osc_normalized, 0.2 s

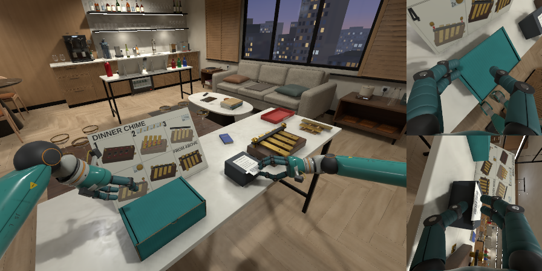R 532 -359 878, 68 70 -24, 17 17 97, 22, tips 0 -20 145, 12 19 147, -12 19 147. L 631 138 968, 22 -50 -84, -56 -77 32, 54, tips 0 37 146, 12 -34 146, -12 -33 147. Base. Camera 163 134 1366, 75 -45 -49, -53 -85 -4

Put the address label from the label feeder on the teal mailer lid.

[0.037, 0.033, -0.002, 0.000, 0.000, 0.000, 0.65, 0.000, 0.000, 0.000, 0.000, 0.000, 0.000, 0.000, 0.000, 0.000, 0.000, 0.000, 0.000, 0.000, 0.000, 0.000, 0.29, 0.000, -0.020, 0.000, 0.000, 0.018, 0.000, 0.000, 0.017, 0.000, 0.000, 0.000, 0.000]
